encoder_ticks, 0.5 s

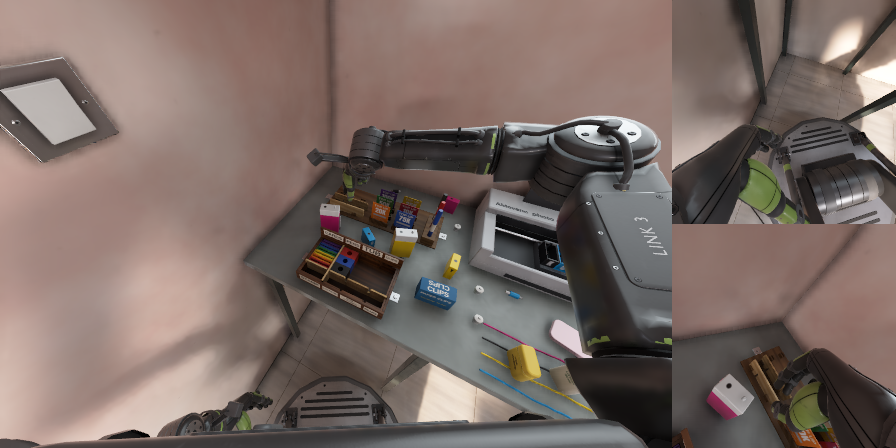R joints 101 23 -107 89 63 -63 77, 588 -57 932, 1 2 -100, 100 0 1, 14, tips 15 32 124, 24 61 125, 6 61 125, -10 40 66, -21 39 59. L joints -44 12 5 107 42 -55 7, 109 187 555, -40 -54 -74, -85 -8 52, 96, tips 15 12 123, 21 -106 124, 4 -106 125, -13 -107 122, -28 -104 102. Torso joints 375. Base. Head -2 48. Camera 99 -2 1343, 67 -2 -74, -3 -100 0
3199,2305,827,3061,2768,1327,2928,14,15,32,124,24,61,125,6,61,125,-10,40,66,-21,39,59,1550,2188,2100,3262,2522,1419,2129,96,15,12,123,21,-106,124,4,-106,125,-13,-107,122,-28,-104,102,375,0,0,2048,2026,2591

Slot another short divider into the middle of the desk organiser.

3158,2177,817,2801,2803,1251,3010,14,15,32,124,24,62,125,6,61,124,-10,40,66,-21,39,59,1549,2188,2100,3263,2522,1418,2130,96,15,12,123,21,-106,124,4,-106,125,-13,-107,122,-28,-104,102,375,0,0,2048,2026,2591
